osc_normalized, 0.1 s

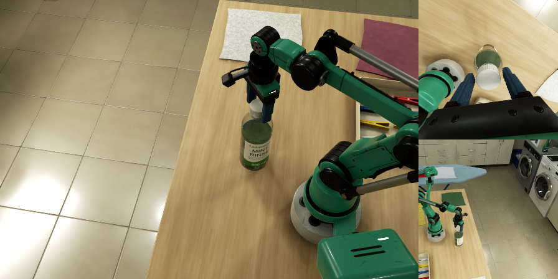R 169 -119 1017, 0 -1 -100, 61 -80 1, 49. Camera 142 503 1756, 12 -57 -81, -98 -18 -2

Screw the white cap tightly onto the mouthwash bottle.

[0.000, 0.000, 0.000, 0.000, 0.000, 0.000, -0.47]
